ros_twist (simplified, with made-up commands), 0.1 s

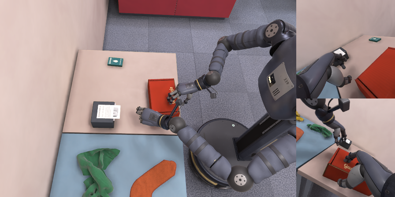R 491 -65 77, 33 23 -91, 94 1 34, 63, tips 15 9 124, 24 84 125, 6 90 125, -10 40 66, -21 39 60. L 658 12 96, 16 -40 -90, -92 28 -29, 42, tips 15 -24 124, 24 -94 126, 6 -69 126, -10 -40 66, -21 -39 60. Base. Camera 724 520 1134, -7 -50 -86, -100 3 6

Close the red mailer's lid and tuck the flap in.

right_twist: {linear: {x: -0.010, y: -0.003, z: -0.003}, angular: {x: 0.00, y: 0.00, z: 0.00}}
right_gripper: {position: 0.059}
right_thumb: {thumb_x: 0.000, thumb_y: 0.000, thumb_z: 0.000}
right_index: {index_x: 0.000, index_y: 0.000, index_z: 0.000}
right_middle: {middle_x: -0.009, middle_y: -0.016, middle_z: 0.000}
right_ring: {ring_x: 0.000, ring_y: 0.000, ring_z: 0.000}
right_little: {little_x: 0.000, little_y: 0.000, little_z: 0.000}
left_twist: {linear: {x: 0.102, y: -0.027, z: 0.008}, angular: {x: 0.12, y: -0.64, z: 0.41}}
left_gripper: {position: 0.031}
left_thumb: {thumb_x: 0.010, thumb_y: -0.101, thumb_z: -0.030}
left_index: {index_x: 0.000, index_y: 0.056, index_z: 0.000}
left_middle: {middle_x: 0.000, middle_y: 0.055, middle_z: -0.020}
left_ring: {ring_x: 0.000, ring_y: -0.001, ring_z: -0.018}
left_little: {little_x: -0.007, little_y: 0.001, little_z: -0.015}
cmd_vel: {linear: {x: 0.000, y: 0.000}, angular: {z: 0.00}}
